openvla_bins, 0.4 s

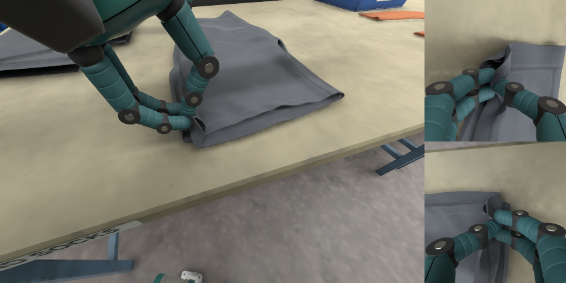R -31 -35 172, 30 50 81, -90 44 6, 0, tips 0 -3 141, 12 7 144, -12 6 144. L -75 -358 429, 39 23 89, 82 -53 -23, 0, tips 0 6 142, 12 -7 144, -12 -7 145. Base. Head 12 52. Camera 151, 0 -62 -79

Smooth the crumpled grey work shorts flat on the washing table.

120 127 122 133 143 119 0 128 128 128 128 128 128 128 128 128 122 126 123 128 135 124 0 128 128 128 128 128 128 128 128 128 128 128 128 128 128
